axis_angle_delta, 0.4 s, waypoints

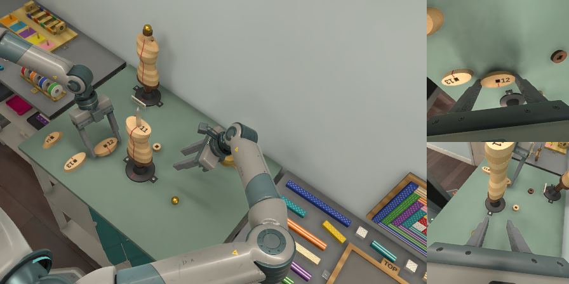R 615 -116 132, -18 58 -80, 95 30 0, 48. L 540 151 27, -5 -37 -93, 99 -15 0, 91. Base. Camera 51 -503 1199, 52 27 -81, 60 -79 13

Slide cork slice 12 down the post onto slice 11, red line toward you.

right position: 3.8 12.6 -6.7; rotation: -0.01 -0.99 -0.13 0.1
left position: 0.1 -0.1 15.1; rotation: 0.00 0.00 -1.00 26.8; gripper: 8.0
base: 0.0 0.0 0.0
